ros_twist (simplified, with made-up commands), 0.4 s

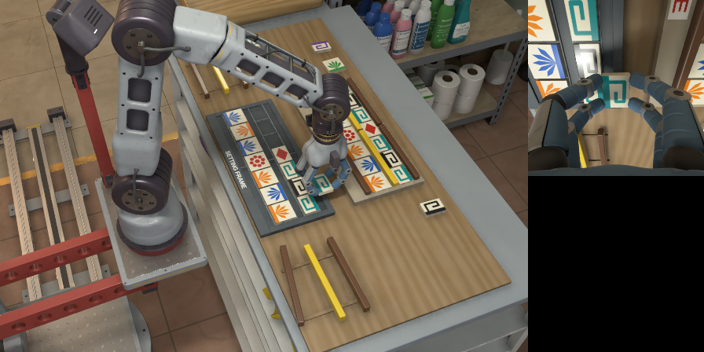R 695 -151 65, 0 -1 -100, 100 2 0, 31, tips 18 -23 146, 18 24 146, -18 24 146, -18 -23 146. Base. Camera 245 -946 1165, 23 60 -77, 93 -36 0

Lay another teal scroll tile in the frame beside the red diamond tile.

twist: {linear: {x: -0.054, y: 0.269, z: 0.001}, angular: {x: 0.01, y: 0.01, z: -0.02}}
gripper: {position: 0.016}
thumb: {thumb_x: 0.000, thumb_y: 0.000, thumb_z: 0.000}
index: {index_x: 0.000, index_y: 0.000, index_z: 0.000}
middle: {middle_x: 0.000, middle_y: 0.000, middle_z: 0.000}
ring: {ring_x: 0.000, ring_y: 0.000, ring_z: 0.000}
cmd_vel: {linear: {x: 0.000, y: 0.000}, angular: {z: 0.000}}
